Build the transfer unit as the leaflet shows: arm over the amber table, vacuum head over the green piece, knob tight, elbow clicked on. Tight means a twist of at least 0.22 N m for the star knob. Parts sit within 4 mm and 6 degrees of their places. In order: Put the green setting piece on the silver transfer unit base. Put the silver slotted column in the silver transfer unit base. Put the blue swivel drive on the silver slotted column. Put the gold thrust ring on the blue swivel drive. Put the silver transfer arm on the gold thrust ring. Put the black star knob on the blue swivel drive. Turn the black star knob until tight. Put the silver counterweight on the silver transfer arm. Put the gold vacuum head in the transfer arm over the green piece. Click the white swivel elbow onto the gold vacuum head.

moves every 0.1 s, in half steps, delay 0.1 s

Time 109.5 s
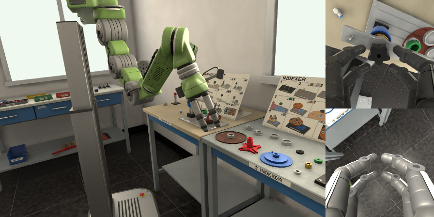C515 R530551396533593486487490401004t518490647i518510647m482510647r482490647e473534458 L537563589494600495574501433047t518530647i518468647m482473646r482527646e466521597

L499498502500492500500
L502498501500454500500m500499500
L504496500500412500500r500501500
L504496500498388499500
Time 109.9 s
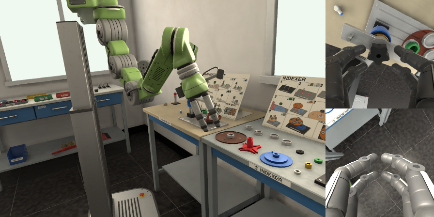C515 R530551396533593486487490401004t518490647i518510647m482510647r482490647e473534458 L537563589495600494586501450047t518531647i518468647m482469646r482531646e465520597

L506494501498382499500
L506496501498380499500
L507498504500382500500
L506500506500382500500
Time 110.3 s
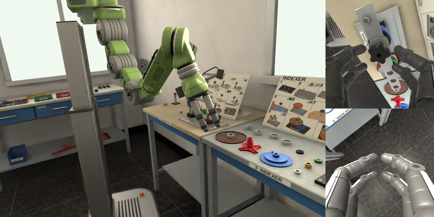C515 R530551396533593486487490401004t518490647i518510647m482510647r482490647e473534458 L539562589501600492598501520047t518531647i518468647m482469646r482531646e463518597

L505498508498382499500
L501498510498382499500
L500498512497382501500
L498500511497382501500e492492497
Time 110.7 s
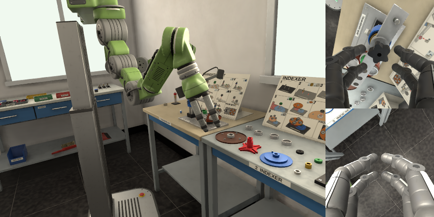C515 R530551396533593486487490401004t518490647i518510647m482510647r482490647e473534458 L541562591507600495550501587047t518531647i518469647m482469646r482531646e461515597

L495498511498382499500
L494498510498382499500
L494498510497382501500
L492500509497382501500e504494498
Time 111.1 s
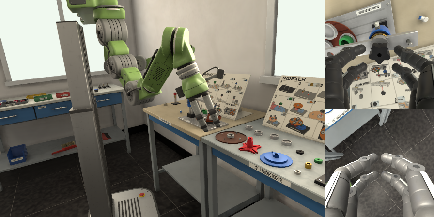C515 R530551396533593486487490401004t518490647i518510647m482510647r482490647e473534458 L541562593509600500469503595047t518531647i518469647m482469646r482531646e459513597

L491498506497382501500e507502497
L490498505497382501500e507500497
L488498504497382501500e507492497
L487500501496382502500e506490499
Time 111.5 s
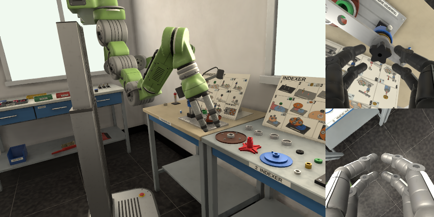C515 R530551396533593486487490401004t518490647i518510647m482510647r482490647e473535458 L539562594506600505405504530047t518531647i518469647m482469646r482531646e459511596

L487500499494382501500e508494498
L489500498496380500500e507494500
L490502496497380501500e507496500
L492500495496382502500e510496499
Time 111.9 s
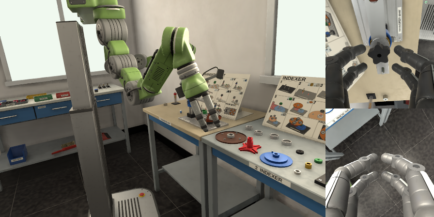C515 R530551396533593486487490401004t518490647i518510647m482510647r482490647e473534458 L537563594501600505409503459047t518531647i518469647m482469646r482531646e460511596

L492502495496390502500e509496501
Re500500500 L495502497497428501500e504492500
hold
hold
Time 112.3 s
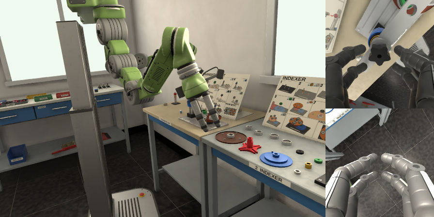C515 R530551396533593486487490401004t518490647i518510647m482510647r482490647e472534458 L536563593497600502459500409047t518531647i518469647m482469646r482531646e461509596

L497498501500500500500
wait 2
Lt500496499i500503499m500502500r500497500
Lt500491499i500509499m500508500r500492500
Lt500488500i500512500m500511500r500488500
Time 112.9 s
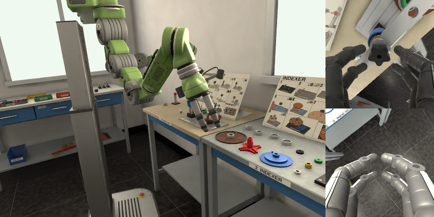C515 R530551396533593486487490401004t518490647i518510647m482510647r482490647e472534458 L536563592497600502461500408043t518529647i518470646m482470646r482530646e461509596

Lt500489500i500511500m500511500r500488500
Lt500490500i500511500m500511500r500489500
Lt500495498i500508498m500508498r500492498
Lt500486494i500521491m500518492r500482492
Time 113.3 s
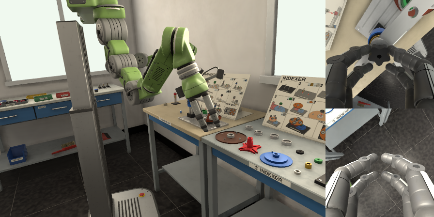C515 R530551396533593486487490401004t518490647i518510647m482510647r482490647e472534458 L536563592497600502461500408023t518518647i518480647m482482646r482518647e461509596

Lt500478488i500533482m500527484r500473484
L498498503498508499500i500531484m500522488r500478487
L500498504498546499500t500476489i500533483m500518491r500482490
L500496507500588500500t500475488i500535482m500519490r500481490
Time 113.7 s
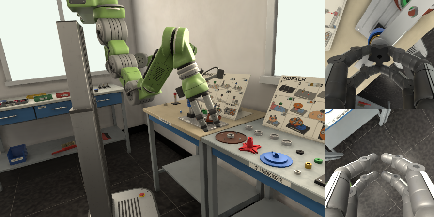C515 R530551396533593486487490401004t518490647i518510647m482510647r482490647e472534458 L536563593497600502459500409020t518517646i518481646m482494640r482505641e461509596

L503496507500612500500m500520489r500480489
Re502500497 L505498508500616500500e507530500
Re500496500 L506498506498618499500t500476489m500519490r500481489
L505498503498618499500
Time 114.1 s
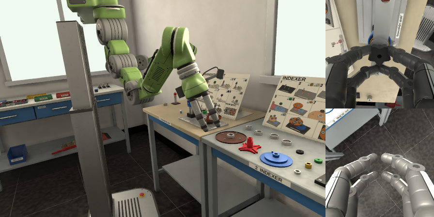C515 R530551396533593486487490401004t518490647i518510647m482510647r482490647e472534458 L537563594498600503410500457019t519517646i518481646m482495641r482505641e462513596

L506498501500618500500i500534483m500518490r500482490
L506498501500618500500
L506498499500618500500t500478490i500533484m500517491r500483491
Re499500497 L505498496498616499500e510526499
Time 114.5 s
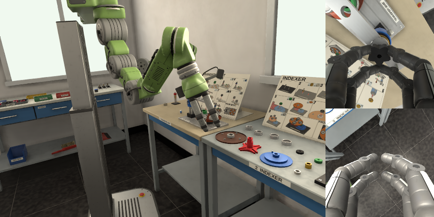C515 R530551396533593486487490401004t518490647i518510647m482510647r482490647e472534459 L539563594501600503407500538019t519517646i518481646m482495641r482505641e463518596

L503498495500618500500i500532485m500516492
L501498494500618500500t500479491i500531485m500515492r500484492
L500498493500618500500
L498498492500618500500r500485492
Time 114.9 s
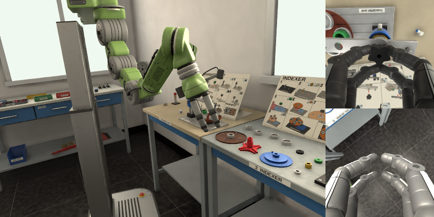C515 R530551396533593486487490401004t518490647i518510647m482510647r482490647e472534459 L540563593503600501466500594020t519517646i518481646m482495642r482505642e464523596

L495498492500618500500t499480491i500530486m500514492e507506500
L495498492500618500500e504500500
L493498493500618500500t500481492i500529487m500513494r500486493e504496500
L492498495500618500500r500487493e502494501
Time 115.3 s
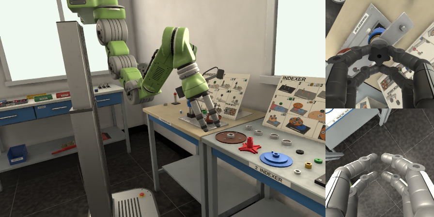C515 R530551396533593486487490401004t518490647i518510647m482510647r482490647e472534459 L540563591503600499546500589020t518517646i518481646m482495642r482505642e465525596

Re500500500 L490498496500616500500i500528487e500488500
Re501502498 L489498498500616500500m500513493e500486500
Re501504498 L488498500500618500500e498486499
L487498501500618500500t500482492i500527488m500512494r500488494e502490501
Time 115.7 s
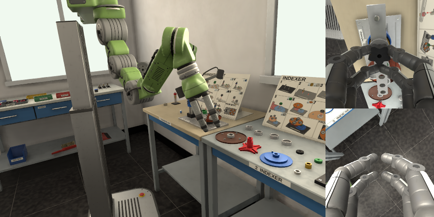C515 R530551396533593486487490401004t518490647i518510647m482510647r482490647e472534459 L539563589501600497597500526020t519517646i518481646m482494642r482505642e465523596

L489498503500618500500e504500500
L490498505500610500500e504506500
Re502496501 L492498505500572500500
hold
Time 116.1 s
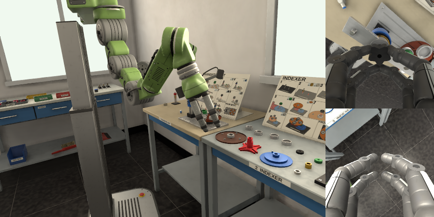C515 R530551396533593486487490401004t518490647i518510647m482510647r482490647e472535458 L537563590498600498585500447020t519517646i518481646m482495642r482505642e464523596

L497498501500506500500
hold
hold
Lt499486495i501521492m500509496r500491496
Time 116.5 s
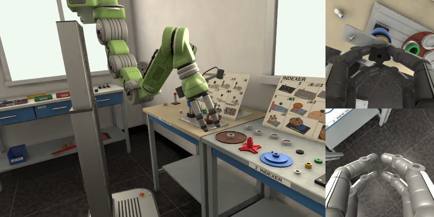C515 R530551396533593486487490401004t518490647i518510647m482510647r482490647e472534459 L537563590497600498577501436020t519517646i518481646m482495642r482505642e464523596

Lt500495499i500507498m500503499r500497499
Lt500501500i500499500m500499500r500501500
Li500499500m500499500
Lt500502500i500499500m500498500r500501500
Lt500502500i500498500m500498500r500502500
Lt500506500i500495500m500492501r500508501
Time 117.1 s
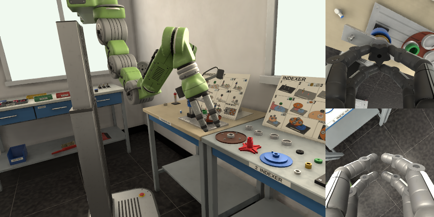C515 R530551396533593486487490401004t518490647i518510647m482510647r482490647e472534459 L537563590498600498577501436025t519520647i518478647m482492643r482508643e464523596

Lt500511500i500489500m500483503r500518503
Lm500481503r500520503
Li500495499m500485502r500515502
Li500499500m500491501r500509501
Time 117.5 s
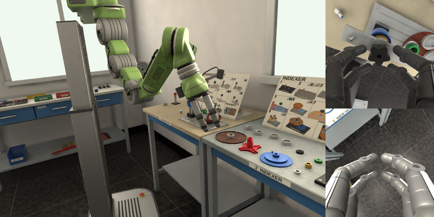C515 R530551396533593486487490401004t518490647i518510647m482510647r482490647e472534459 L537563590498600498577501436045t519530647i518469647m482475646r482525646e464523596

Lt500501500
L499498502500492500500
L500496500500452500500
L503496499500410500500
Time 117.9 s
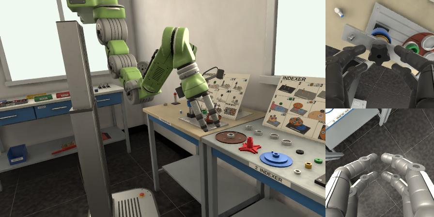C515 R530551396533593486487490401004t518490647i518510647m482510647r482490647e472534459 L537563590498600498580501440047t519531647i518469647m482470646r482531646e464522596

L504496500498388499500
L506496501498382499500
L507496504500382500500
L507498504500382500500
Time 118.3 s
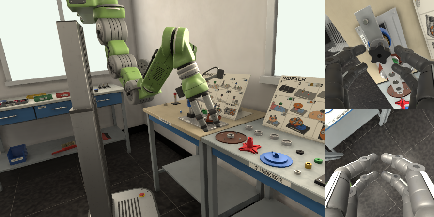C515 R530551396533593486487490401004t518490647i518510647m482510647r482490647e472534459 L539563589500600496599500515047t519531647i518469647m482469646r482531646e464519596

L506498506500382500500e500490500
L502498508500382500500
L501498510500382500500
L501498510500382500500
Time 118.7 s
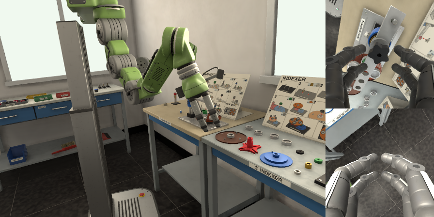C515 R530551396533593486487490401004t518490647i518510647m482510647r482490647e472534459 L540563591503600498546500589047t519531647i518469647m482469646r482531646e463515597

L498498511500382500500
L496498510500382500500
L494500510500382500500
L494498510500382500500e498488499
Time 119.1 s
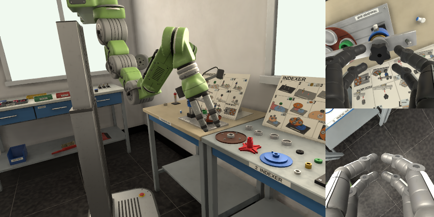C515 R530551396533593486487490401004t518490647i518510647m482510647r482490647e472534459 L540562593503600500474500597047t519531647i518469647m482469646r482531646e462511597

L492498509500382500500e500496500
L490498508500382500500e500502500
L490500505500382500500e500500500
L489500503500382500500e500500500
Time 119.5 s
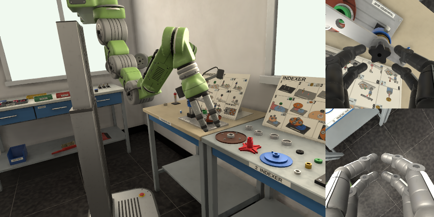C515 R530551396533593486487490401004t518490647i518510647m482510647r482490647e472534459 L539563594501600503407500536047t519531647i518469647m482469646r482531646e461510597

L487498501500382500500e500498500
Re500502500 L488498500500382500500e500496500
L489500498500382500500e503500499
L490502496500380500500e503504499
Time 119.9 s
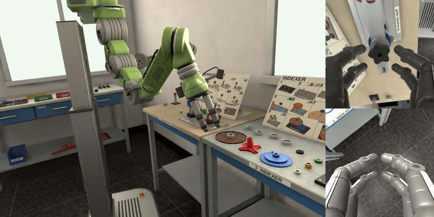C515 R530551396533593486487490401004t518490647i518510647m482510647r482490647e472534459 L537562594499600503407500464047t519531647i518469647m482469646r482531646e461510597

L492502495500382500500e503500499
L492502495500390500500e503500499
L495500497498428499500e502502501
L496500500498470499500
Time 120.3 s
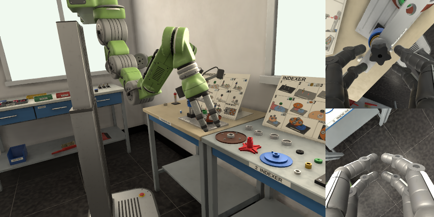C515 R530551396533593486487490401004t518490647i518510647m482510647r482490647e472534458 L536563593497600501463500407047t519531647i518469647m482469646r482531646e461510597

hold
hold
Lt500497500i500503500m500502501r500498501
Lt500491500i500509500m500508501r500492501
Lt500487500i500513500m500512500r500488500
